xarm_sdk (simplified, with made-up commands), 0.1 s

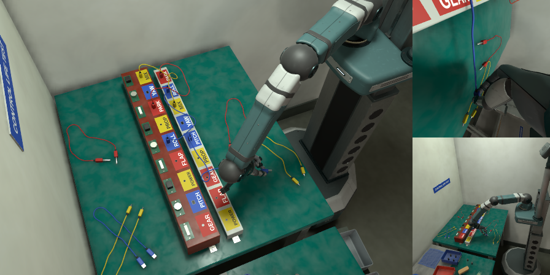R 451 212 56, -63 32 -71, -28 -94 -18, 1, tips 16 35 124, 16 59 125, 7 44 66. Base. Camera 879 729 1226, -21 -51 -83, -92 38 0
arm.set_servo_cartesian([451.2, 212.4, 55.8, -165.9, 43.0, -6.5])
arm.set_gripper_position(11)
arm.move_thumb(16.1, 35.2, 123.8)
arm.move_index(15.6, 59.2, 125.4)
arm.move_middle(6.7, 43.7, 66.4)
base.move(0.0, 0.0, 0.0)

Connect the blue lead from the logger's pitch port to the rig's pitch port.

arm.set_servo_cartesian([454.1, 213.5, 65.5, -156.4, 44.0, 6.0])
arm.set_gripper_position(0)
arm.move_thumb(16.6, 39.1, 122.6)
arm.move_index(15.9, 55.7, 123.9)
arm.move_middle(6.7, 43.8, 66.6)
base.move(-0.1, 0.0, 0.0)
